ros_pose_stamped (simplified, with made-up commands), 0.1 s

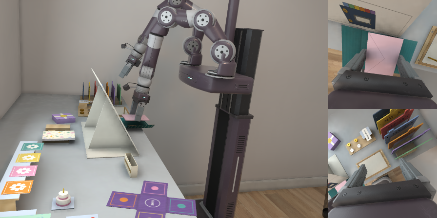R 416 -293 1025, 44 -16 -88, -35 -94 -1, 94. L 396 4 866, 19 1 -98, 8 -100 1, 87. Base. Camera 689 1392 1278, -29 -92 -25, -96 28 9
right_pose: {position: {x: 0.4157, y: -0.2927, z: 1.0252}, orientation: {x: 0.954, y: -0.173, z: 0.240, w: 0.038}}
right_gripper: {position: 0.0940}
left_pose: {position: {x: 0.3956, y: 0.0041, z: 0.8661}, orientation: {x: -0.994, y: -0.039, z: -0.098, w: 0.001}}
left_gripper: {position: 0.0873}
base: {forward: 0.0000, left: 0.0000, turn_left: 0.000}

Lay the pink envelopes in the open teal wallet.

right_pose: {position: {x: 0.4161, y: -0.2908, z: 1.0252}, orientation: {x: 0.954, y: -0.173, z: 0.241, w: 0.037}}
left_pose: {position: {x: 0.3959, y: 0.0061, z: 0.8664}, orientation: {x: -0.994, y: -0.039, z: -0.098, w: 0.001}}
left_gripper: {position: 0.0824}
base: {forward: 0.0000, left: -0.0002, turn_left: 0.000}
